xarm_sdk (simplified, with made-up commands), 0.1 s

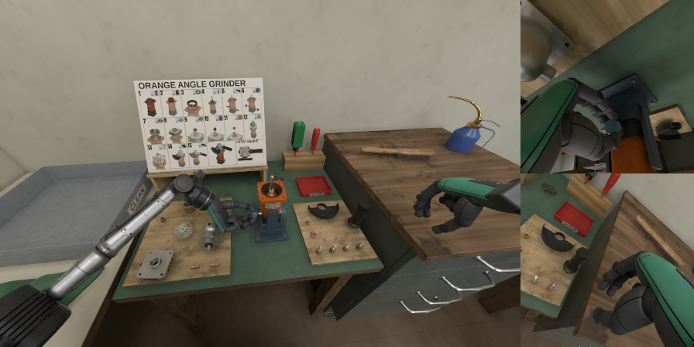R 377 -363 204, 0 0 -100, 100 3 0, 24, tips 15 27 125, 24 66 125, 6 66 126, -10 40 66, -22 39 59. L 493 26 70, 8 -99 -11, 25 -9 96, 15, tips 15 -30 124, 24 -60 125, 6 -60 125, -10 -42 58, -22 -41 53. Base. Head 0 31. Camera 153 0 518, 77 0 -64, 0 -100 0
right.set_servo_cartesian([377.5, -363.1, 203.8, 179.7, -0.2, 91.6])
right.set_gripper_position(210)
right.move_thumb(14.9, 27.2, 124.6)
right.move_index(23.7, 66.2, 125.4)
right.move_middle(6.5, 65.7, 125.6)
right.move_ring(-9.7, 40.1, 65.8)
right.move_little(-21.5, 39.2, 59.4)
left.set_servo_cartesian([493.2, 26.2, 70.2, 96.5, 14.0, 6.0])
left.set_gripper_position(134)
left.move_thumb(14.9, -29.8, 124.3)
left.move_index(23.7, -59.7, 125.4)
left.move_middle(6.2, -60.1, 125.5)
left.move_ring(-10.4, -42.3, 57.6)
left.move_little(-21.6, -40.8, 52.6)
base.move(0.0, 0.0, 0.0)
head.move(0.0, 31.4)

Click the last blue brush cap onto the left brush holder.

right.set_gripper_position(208)
right.move_thumb(14.8, 27.3, 124.5)
right.move_index(23.9, 66.2, 125.7)
right.move_middle(6.5, 65.9, 125.7)
right.move_little(-20.8, 39.0, 59.0)
left.set_servo_cartesian([493.3, 25.1, 70.2, 95.5, 14.1, 5.8])
left.set_gripper_position(1)
left.move_thumb(16.0, -37.7, 122.4)
left.move_index(22.7, -54.7, 123.8)
left.move_middle(6.2, -56.2, 124.1)
left.move_ring(-10.1, -42.1, 57.4)
left.move_little(-21.3, -40.8, 52.6)
